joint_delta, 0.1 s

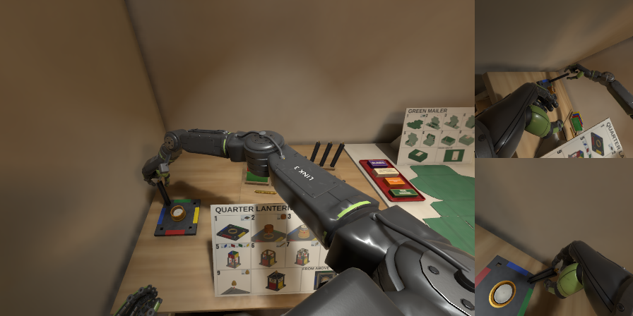R joints 81 7 -97 46 110 -44 -35, 626 27 154, 1 2 -100, 46 89 2, 19, tips 15 23 124, 15 71 125, 7 44 70, -10 40 63, -21 39 57. L joints -49 11 -4 125 118 -21 -12, 273 100 151, 42 -90 8, -88 -39 26, 26, tips 15 -27 124, 21 -67 125, 4 -67 126, -12 -68 122, -27 -70 109. Torso joints 464. Base. Camera 97 -37 680, 67 -34 -66, -45 -89 0

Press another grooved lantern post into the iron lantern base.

R507504500509497496509499t500500500i500500500m499500502r500500502l500501501 L500500500500500500500499t500500500i500500500m500500500r500501500l500500500 B500500500
